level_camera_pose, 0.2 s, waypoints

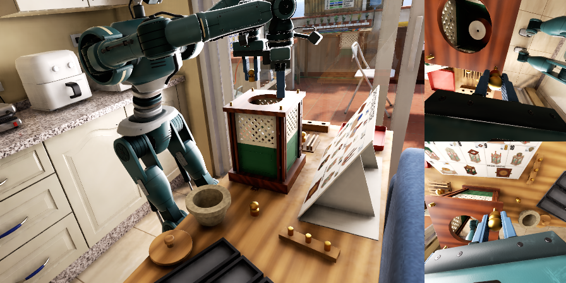R 162 218 728, 0 100 0, -24 0 -97, 26. L 113 219 949, 0 100 1, -82 0 57, 26. Base. Camera 536, -5 43 90, 99 12 0
R541554432500600500476500403026 L528555487500600501418500557026 B500500500

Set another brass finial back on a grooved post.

R541560432500600500476500403000 L528560487500600501418500557000
